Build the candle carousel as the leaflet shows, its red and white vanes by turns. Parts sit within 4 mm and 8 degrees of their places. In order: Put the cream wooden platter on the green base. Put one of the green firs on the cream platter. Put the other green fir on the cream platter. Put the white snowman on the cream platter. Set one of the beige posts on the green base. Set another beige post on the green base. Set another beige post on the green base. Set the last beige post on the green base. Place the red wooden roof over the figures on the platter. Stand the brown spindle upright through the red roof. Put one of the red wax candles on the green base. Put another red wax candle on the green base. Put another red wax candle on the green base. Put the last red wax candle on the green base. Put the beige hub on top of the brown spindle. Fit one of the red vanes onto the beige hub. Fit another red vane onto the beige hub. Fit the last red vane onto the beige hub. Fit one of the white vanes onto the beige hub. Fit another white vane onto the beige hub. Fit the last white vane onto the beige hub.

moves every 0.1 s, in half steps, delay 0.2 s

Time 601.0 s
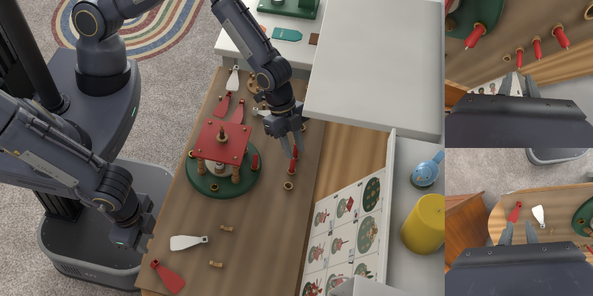C554 R449741360513599497526500597026e387627374 L539751428527588462581500558028e478658500

hold
R499498503
hold
R497498504
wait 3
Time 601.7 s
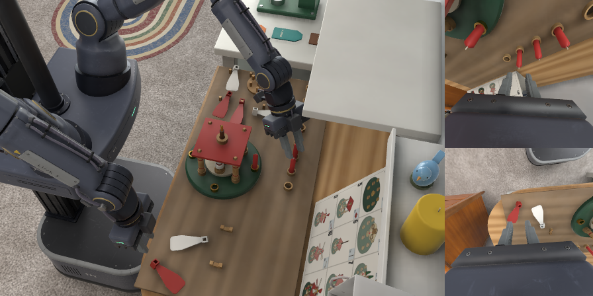C554 R449741361513599497525500597026e387626374 L539751428527588462581500558028e478658500

L498510501
L497524499
L500542500
L500548500
L499546503
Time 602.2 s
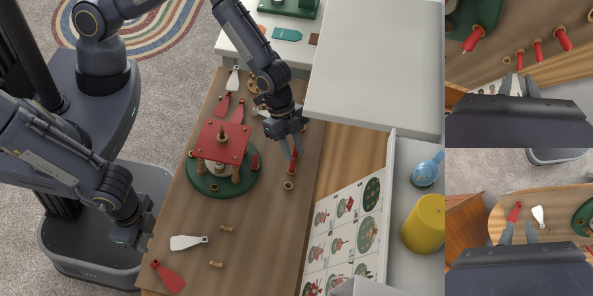C554 R449741361513599497525500597026e387626374 L539756428527588462581500558028e479660499

L498532501
L498516501
L498504501
hold
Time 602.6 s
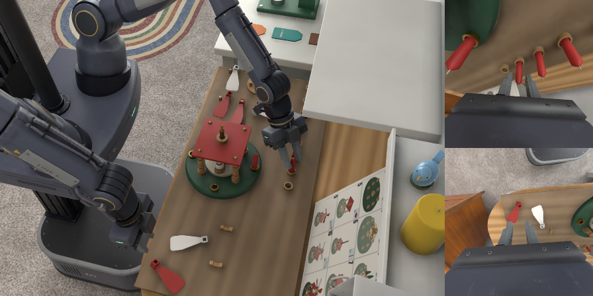C554 R449741361513599497525500597026e387626374 L539763428527588462581500558028e481664497

hold
L498498501500500500480
hold
hold
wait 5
